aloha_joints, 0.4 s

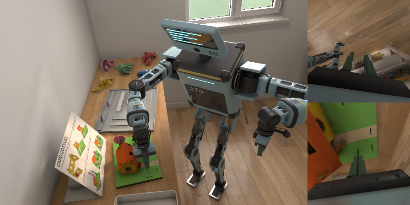R joints 112 11 -99 59 -89 68 0, 646 -51 67, 14 15 -98, -74 67 -1, 2. L joints 125 93 -97 132 -89 92 -51, 331 417 152, 0 0 -100, 100 0 0, 30. Torso joints 418. Base. Camera 1228 554 1036, -62 -54 -57, -60 79 -10
[2.175, 1.623, -1.691, 2.300, -1.554, 1.608, -0.894, 0.27, 1.950, 0.196, -1.728, 1.033, -1.546, 1.181, 0.004, 0.02, 0.418, 0.000, 0.000, 0.000]

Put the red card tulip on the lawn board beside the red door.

[2.175, 1.623, -1.691, 2.300, -1.554, 1.608, -0.894, 0.27, 1.944, 0.197, -1.730, 1.035, -1.550, 1.175, 0.004, 0.00, 0.418, 0.000, 0.000, 0.000]
